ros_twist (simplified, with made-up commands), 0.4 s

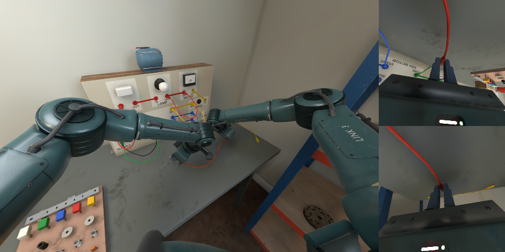R 574 -347 58, 22 -54 -81, 93 38 0, 10. L 485 -50 82, 39 43 -81, -75 66 -1, 10. Base. Head -14 35. Camera 115 -22 501, 79 -20 -57, -24 -97 0

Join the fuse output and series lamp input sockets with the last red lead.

right_twist: {linear: {x: -0.072, y: 0.052, z: 0.212}, angular: {x: -0.03, y: 0.05, z: 0.09}}
right_gripper: {position: 0.000}
left_twist: {linear: {x: 0.007, y: 0.026, z: 0.072}, angular: {x: -0.05, y: -0.08, z: -0.25}}
left_gripper: {position: 0.000}
cmd_vel: {linear: {x: 0.000, y: 0.000}, angular: {z: 0.000}}
head: {pan: 0.00, tilt: 0.00}
